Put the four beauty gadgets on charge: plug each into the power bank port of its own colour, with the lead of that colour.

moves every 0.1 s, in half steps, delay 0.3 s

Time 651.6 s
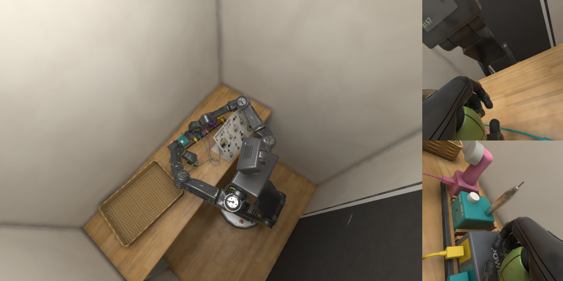C563 R441838445488599505401488500009t518530607i518564608m506544574r490540566l478539560e540762454 L445836372508599487409512540009t517470606i517435608m507457574r490460566l478461560e440766325

L488524490498530508500
L490526490498532510500
L488526488498534510500
L488526488498534510500
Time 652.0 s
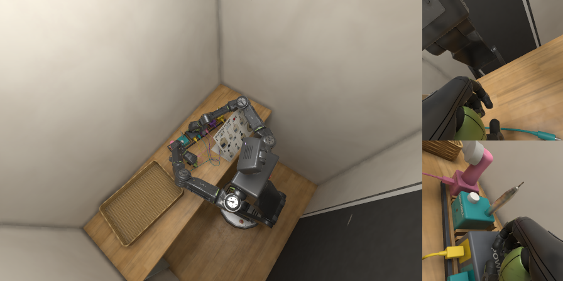C563 R441838445488599505401488500009t518530607i518564608m506544574r490540566l478539560e540762454 L443839371503599485415510552009t517470606i517435608m507457574r490460566l478461560e442768328

L488526490498534510500
L488526490498534510500
L488526488500534508500
L486524488500534508500e500514502
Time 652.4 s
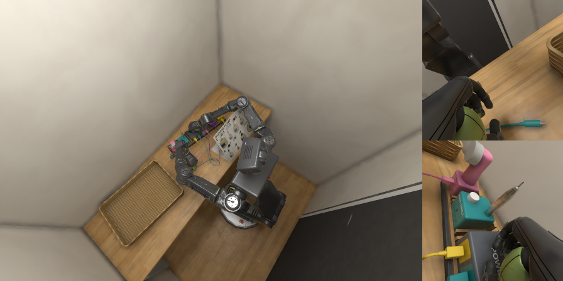C563 R441838445488599505401488500009t518530607i518564608m506544574r490540566l478539560e540762454 L440845369492598484430506571009t517470606i517435608m507457574r490460566l478461560e444769332

L486524488498532510500e500518502
L488530488498524508500
L490534490500516504500
L492528494500508502500e500532500
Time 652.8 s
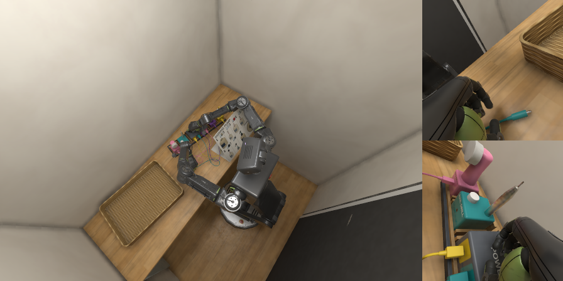C563 R442838445488599505401488500009t518530607i518564608m506544574r490540566l478539560e540762454 L436851367482597487450503587009t517470606i517435608m507457574r490460566l478461560e444770333

L496518496e498532496
L500510496e500518498
L500504496
hold
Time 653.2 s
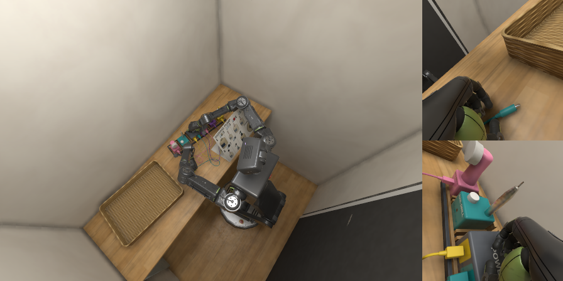C563 R441838445488599505401488500009t518530607i518564608m506544574r490540566l478539560e540762454 L434858366477597489462502592009t517470606i517435608m507457574r490460566l478461560e444775333

hold
L502498498
hold
Lt500496500i501506500
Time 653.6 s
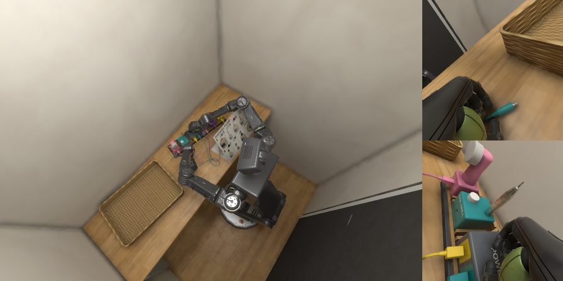C563 R442838445488599505401488500009t518530607i518564608m506544574r490540566l478539560e540762454 L433860366477597489462502592009t517470606i517435608m507457574r490460566l478461560e444777333

L500498498
L500500498i501506500
L500504498t500498500i501506500
L500506498i500506500
L502498496t500498500i500506499
Lt500497500
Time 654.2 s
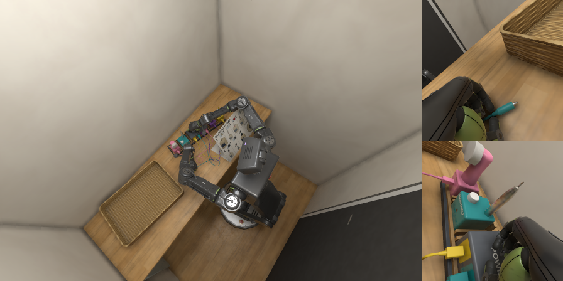C563 R442838445488599505401488500009t518530607i518564608m506544574r490540566l478539560e540762454 L433860366477597489462502592003t518467607i518441608m507457574r490460566l478461560e444777333

L500498498t500501500i500501500
Lt500499499i500503498m500500499r500500499l501499498
Lt500498499m500500497r500500497
Ll501500497
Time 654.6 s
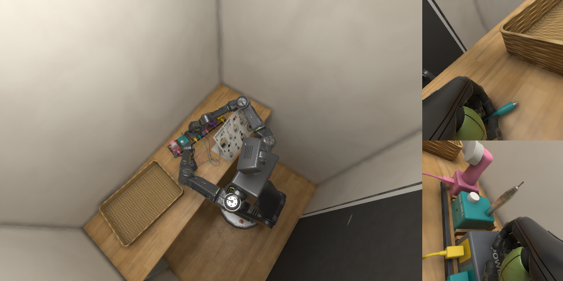C563 R442838445488599505401488500009t518530607i518564608m506544574r490540566l478539560e540762454 L433860366477597489462502592000t518465607i519447608m507457574r490460566l478461560e444777333

Lt500494498i501506497m500500497r500500497l500500498
L500502498t501489494i502511493m500500497l500500498
L500504498t502485492i503514491m500500497r500500497l500500498
L502504496m500500497l501499498
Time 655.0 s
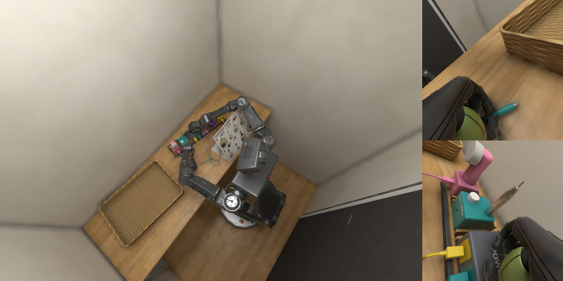C563 R441838445488599505401488500009t518530607i518564608m506544574r490540566l478539560e540762454 L433860366477597489462502592000t518465606i519448608m507457571r490460564l479461558e444777333

Lm500500497r500500497l501499498
Lm500500497r500499497l500499498
Lm500500497l500500498
Lm500499498r500499498l500499498
